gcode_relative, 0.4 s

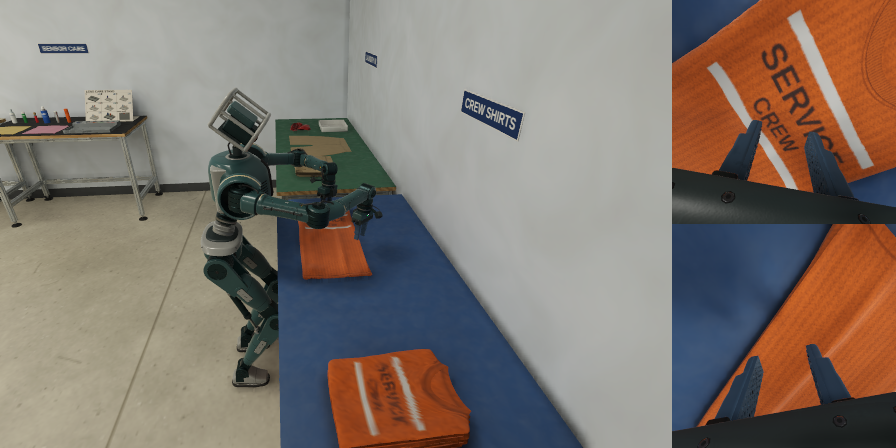R 542 -150 893, -12 -5 -99, -65 -75 11, 46. L 418 137 895, -11 -4 -99, 67 74 -10, 45. Base. Camera 230 -1622 1756, 12 87 -47, 99 -13 1

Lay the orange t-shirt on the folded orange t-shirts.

T1 G91 G1 X-2.8 Y52.4 Z-0.1 A1.5 B-2.3 C15.2 S51.3
T2 G91 G1 X-42.7 Y-53.4 Z0.2 A1.4 B-2.0 C15.2 S51.8
